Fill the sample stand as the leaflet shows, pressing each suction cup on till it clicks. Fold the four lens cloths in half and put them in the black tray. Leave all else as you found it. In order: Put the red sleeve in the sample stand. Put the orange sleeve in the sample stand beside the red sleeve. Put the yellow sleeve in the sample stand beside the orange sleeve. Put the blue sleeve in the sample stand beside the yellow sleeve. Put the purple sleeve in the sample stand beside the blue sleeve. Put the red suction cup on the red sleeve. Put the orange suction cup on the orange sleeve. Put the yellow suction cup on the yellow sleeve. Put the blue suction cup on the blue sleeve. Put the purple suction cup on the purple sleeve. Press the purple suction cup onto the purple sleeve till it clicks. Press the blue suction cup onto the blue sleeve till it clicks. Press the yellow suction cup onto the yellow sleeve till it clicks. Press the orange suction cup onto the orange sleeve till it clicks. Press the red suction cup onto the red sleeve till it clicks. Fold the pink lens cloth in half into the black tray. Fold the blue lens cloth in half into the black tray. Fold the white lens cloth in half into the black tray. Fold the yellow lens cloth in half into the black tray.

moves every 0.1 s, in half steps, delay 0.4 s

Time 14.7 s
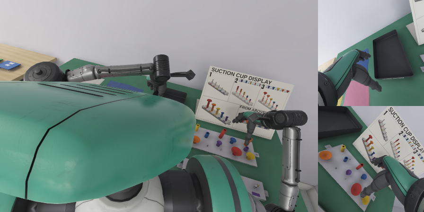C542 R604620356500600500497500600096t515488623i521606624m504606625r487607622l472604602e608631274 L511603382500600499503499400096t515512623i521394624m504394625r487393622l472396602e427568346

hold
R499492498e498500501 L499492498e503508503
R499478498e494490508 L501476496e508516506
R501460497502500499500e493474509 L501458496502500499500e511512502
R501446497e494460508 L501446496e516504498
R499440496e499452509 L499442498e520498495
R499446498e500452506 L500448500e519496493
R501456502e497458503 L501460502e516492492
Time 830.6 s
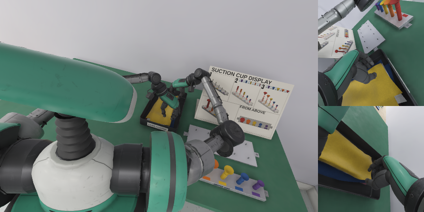C542 R543638433505599514410498544025t515527624i521567626m504567625r488566622l472569610e576607338 L528638387500600500405500530025t515473624i521432625m504434626r487433622l472431609e429591365

R500498500
R500496500 L500496500
R500494500
R500494500 L499494498
R499492498 L499492498e500488500
R499490498 L500490500
R500486500 L500486500
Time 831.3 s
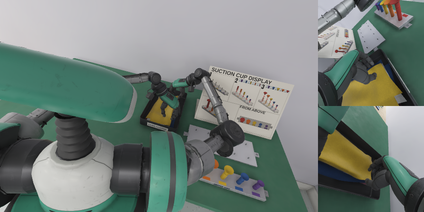C542 R543638433505599514410498544026t515527624i521567626m504568625r488568622l473570609e576607338 L528638387500600500405500530026t515474624i521432625m504432626r487432622l472430610e429591365

R500484500 L499484498
R500480500 L497478499
R497476499 L497476499
R494470500 L494470502
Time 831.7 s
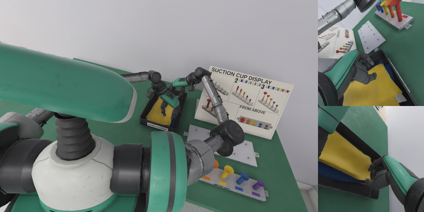C542 R543636433505599514410498544026t515527624i521567626m504568625r488568622l473570609e576607339 L528637387500600500405500530026t515474624i521432625m504432626r487432622l472430610e429589365

R492466501 L492466503
R489460504 L488460502
R487458505 L488458502
R492470501 L490470501
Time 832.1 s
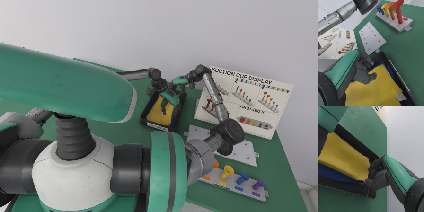C542 R542633433505599514410498544026t515527624i521567626m504568625r488568622l473570609e575606339 L528633387500600500405500530026t515474624i521432625m504432626r487432622l472430610e428587365

hold
hold
R500500500 L502500499
hold
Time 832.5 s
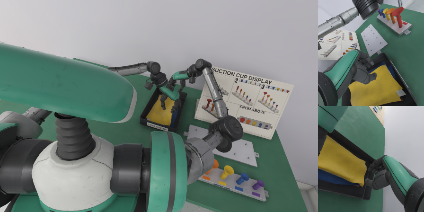C542 R540625434505599514410498544026t515527624i521567626m504568625r488568622l473570609e574603342 L526625388500600500405500530026t515474624i521432625m504432626r487432622l472430610e427584365

hold
R494494500t500494500i500505500m500505500r500506500l500506500 L491494499t500506500i500494500m500494500r500494500l500494500
R485486501t500489500i500511500m500511500r500511500l500511500 L481486500t500512500i500489500m500488500r500488500l500488500
R473476501t500484500i500515500m500515500r500515500l500514500e496488508 L464474500t500516500i500484500m500484500r500487500l500484500e465482504
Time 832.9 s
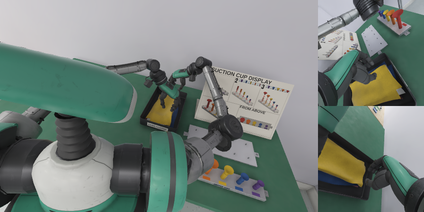C542 R540624434505599514410498544026t515527624i521567626m504568625r488568622l473570609e574603342 L525624388500600500405500530026t515474624i521432625m504432626r487432622l472430610e427583365

R464466500t500483500i500517500m500517500r500515500l501513500 L449466501t500517500i500483500m500483500r500485500l501485499e450478507
R458460500t500482500i500517500m500517500r500517500l500516497 L441460500t500518500i500483500m500483500r500482500l501486497e443482507
R456460501t500482500i500517500m500517500r500515500l499515495 L437458501t500518500i500483500m500483500r500484499l500487495e443486505
R452462502501502502500t500483499i500516499m500517500r500518500l499514494 L432462501t500517499i500487500m500484500r500486500l500489495e439484502
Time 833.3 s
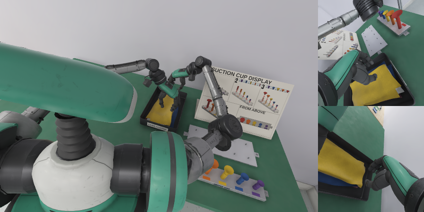C542 R539622434505599514410498544036t515521624i521573626m504573625r488574622l473576609e573603343 L523622388500600500405500530038t515479624i521427625m504426626r487426622l472424610e425583366

R449468501 L427468498i500492499l499491495e432490501
R443474501 L418474497i500496499m500495499r500494500e425492497
R440480498 L412480497498502501500r500496500e421498494
R436482499 L408482498e420502490
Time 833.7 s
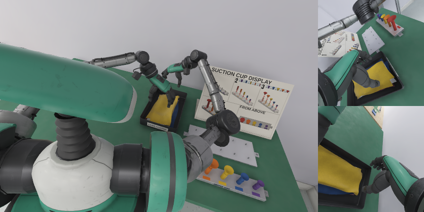C542 R531615435505599514410498544082t515498625i522596626m504595626r487595622l472596607e571600346 L512615388500600501405500530084t515502625i521403626m504404626r487405622l473405607e414579367

R434486498 L408486498e421504486
R434484498 L408486498e423502480
R435482497 L408484496e424504476
R435484497 L408486496e427506473
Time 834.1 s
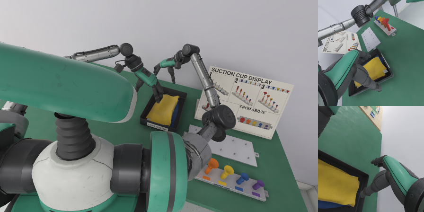C542 R519609435504599514410497544096t515488623i522604625m504606626r487607622l472604602e567598350 L496609388500600501405500530096t515512623i521395625m504394625r487395622l472399604e398577367

R434486498 L408486496498500501500e431510471
R434482500 L408484498e433506466
R434486500 L408486496
R438484499 L410484498
